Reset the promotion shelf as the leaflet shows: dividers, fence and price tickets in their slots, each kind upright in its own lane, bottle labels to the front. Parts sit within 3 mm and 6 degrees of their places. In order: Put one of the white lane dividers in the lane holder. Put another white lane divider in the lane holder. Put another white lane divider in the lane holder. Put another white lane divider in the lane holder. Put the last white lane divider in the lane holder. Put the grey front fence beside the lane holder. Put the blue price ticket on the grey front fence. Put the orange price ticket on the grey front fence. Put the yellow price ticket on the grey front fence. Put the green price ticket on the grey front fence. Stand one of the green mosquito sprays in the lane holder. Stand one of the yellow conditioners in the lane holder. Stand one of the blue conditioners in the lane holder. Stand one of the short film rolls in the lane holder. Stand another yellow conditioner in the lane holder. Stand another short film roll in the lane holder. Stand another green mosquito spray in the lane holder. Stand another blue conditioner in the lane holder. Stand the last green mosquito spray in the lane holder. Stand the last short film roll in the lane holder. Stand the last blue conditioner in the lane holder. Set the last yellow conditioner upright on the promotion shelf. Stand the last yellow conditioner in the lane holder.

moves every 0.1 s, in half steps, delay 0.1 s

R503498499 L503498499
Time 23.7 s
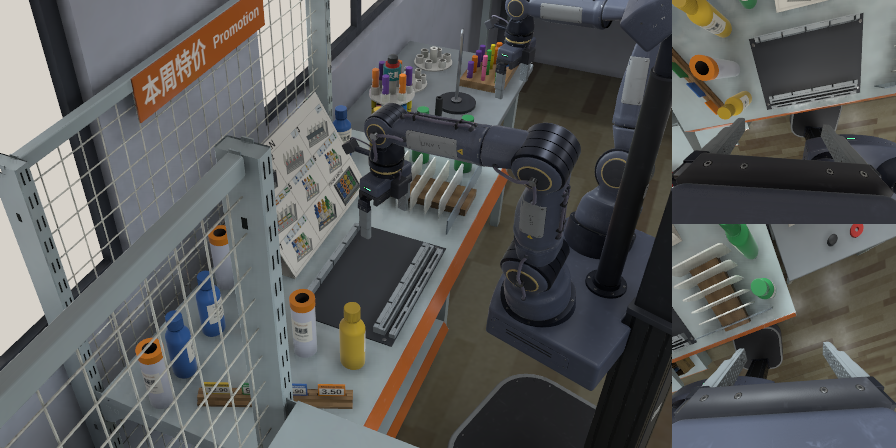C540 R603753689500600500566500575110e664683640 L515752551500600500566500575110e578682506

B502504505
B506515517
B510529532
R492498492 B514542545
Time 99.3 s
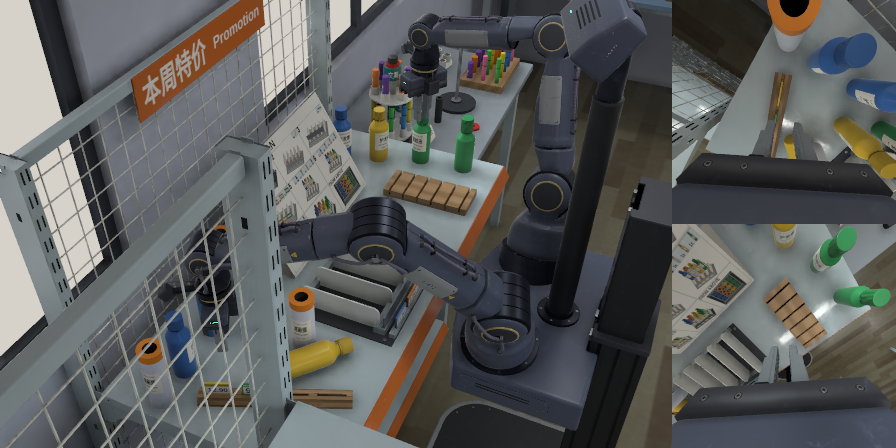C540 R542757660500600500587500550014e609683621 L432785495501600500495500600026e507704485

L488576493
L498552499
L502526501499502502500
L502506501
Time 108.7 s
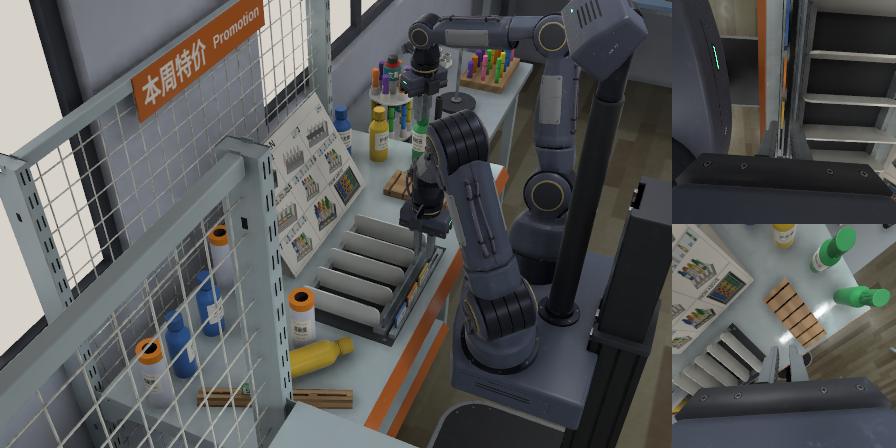C540 R543757660500600499587500550014e609683621 L539794576500600500412500547024e544683521

L454398455500526500500
L438410442498528499500
L426440428498528499500
L415464419500528500500
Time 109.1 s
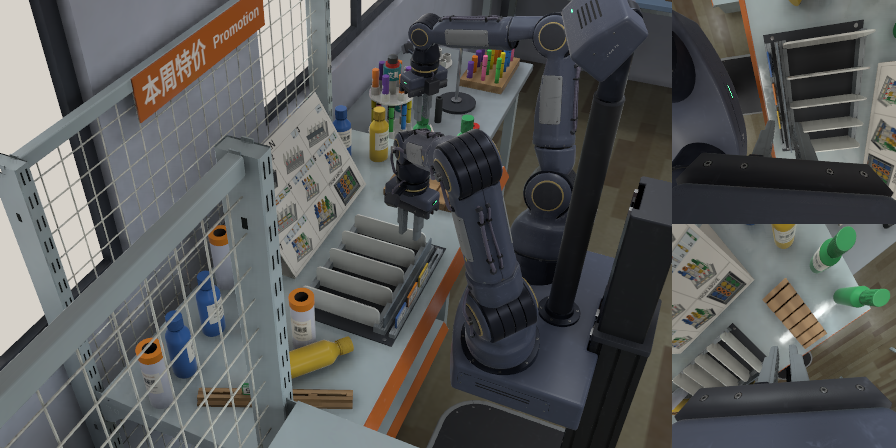C540 R543757660500600499587500550014e609683621 L530775568500600501421500561026e545680500

L410486415500528500500
L409498412497528501500
L407504411497528501500
L410504415500528500500
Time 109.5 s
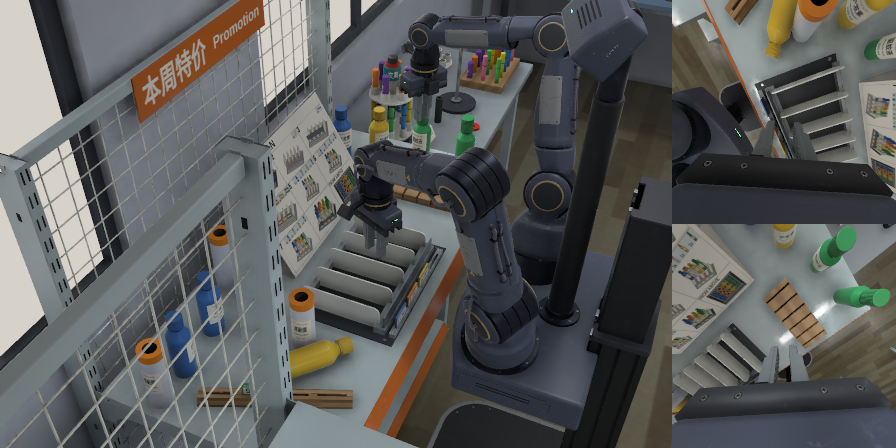C540 R543757660500600499587500550014e609683621 L508771547500600500438500579026e546681487

L408504414500528500500
L407502411499528502500
L408504414499528502500
L410504415499528502500
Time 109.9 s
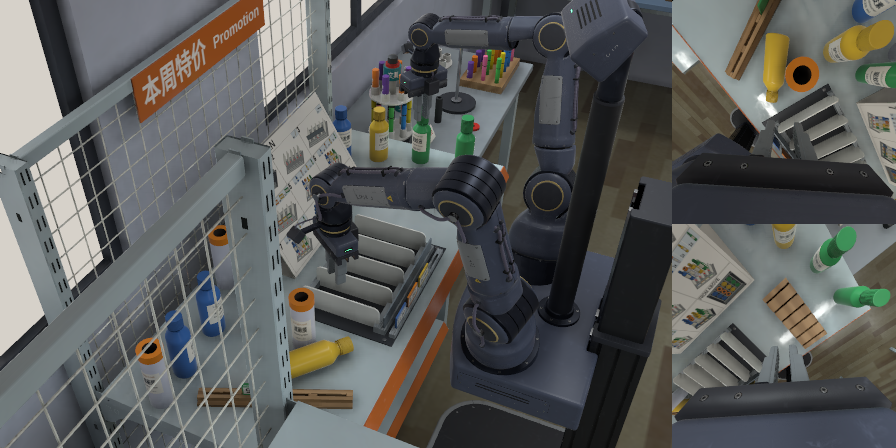C540 R543757660500600499587500550014e609683621 L487772529501600501456500590026e544682483

L409504412499530502500
L410506415499530502500
L411518417499528502500
L414532421499528502500
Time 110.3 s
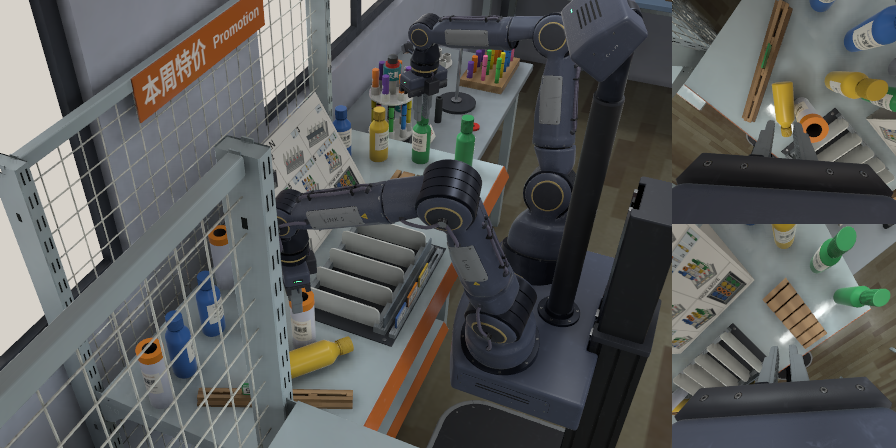C540 R543757660500600500587500550014e609683621 L467773510501600501477500597026e536684484

L422556426499528502500
L437578439499526502500
L455594457499522502500
L472600473499516502500
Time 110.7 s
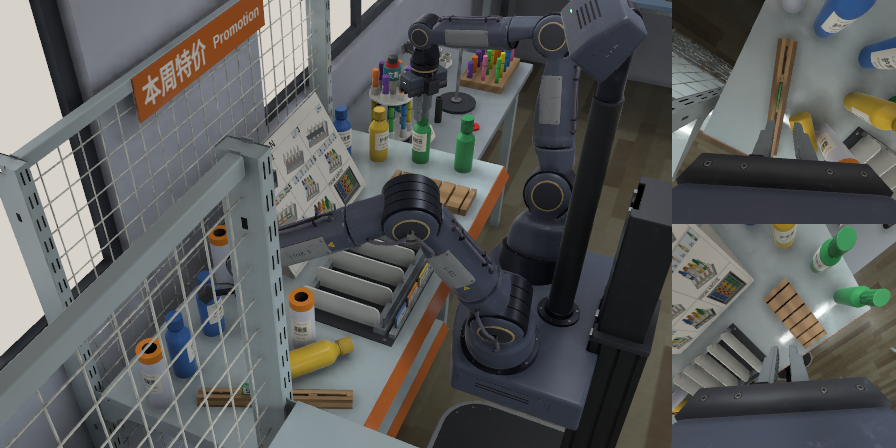C540 R543757660500600500587500550014e609683621 L452785496501600500494500600026e522692485

L489580489499510502500
L498556499
L501528503
L502508501500500500500
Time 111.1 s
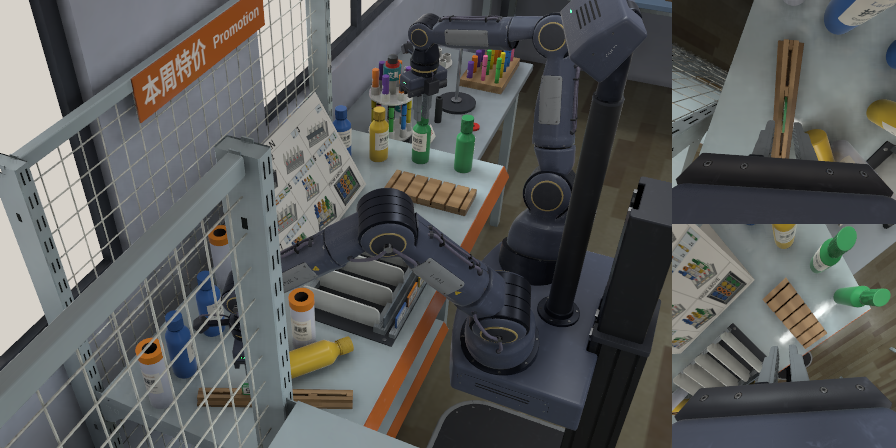C540 R543757660500600500587500550014e609683621 L448803492500600500503500600026e512699486

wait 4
L502498501
hold
L504498502
hold
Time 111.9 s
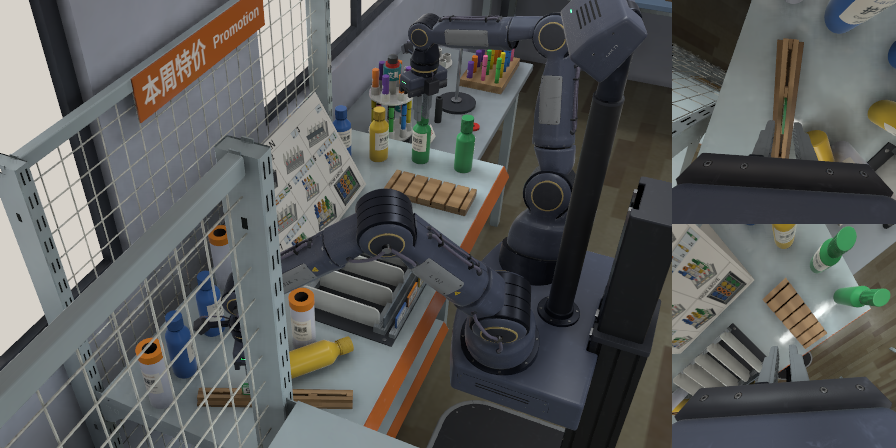C540 R543757660500600500587500550014e609683621 L448804493500600500503500600026e512699486

hold
hold
L499522497
L497546497
L499554497
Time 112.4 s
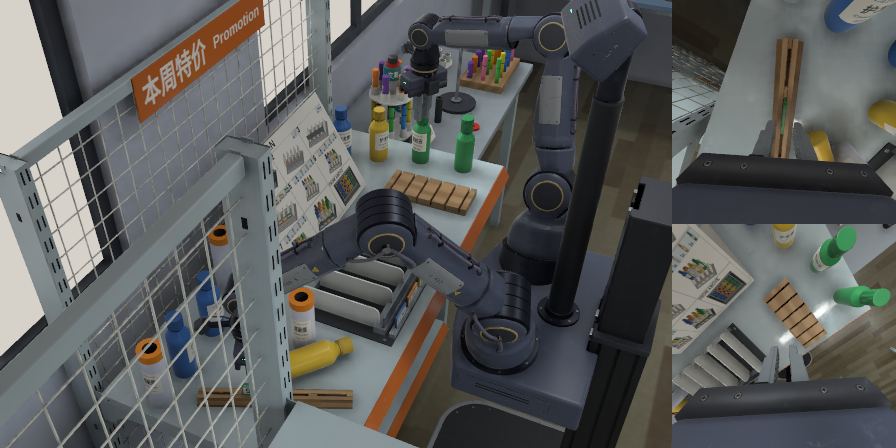C540 R543757660500600500587500550014e609683621 L448805493500600500503500600026e511700486

L500544500
L502526501
hold
hold
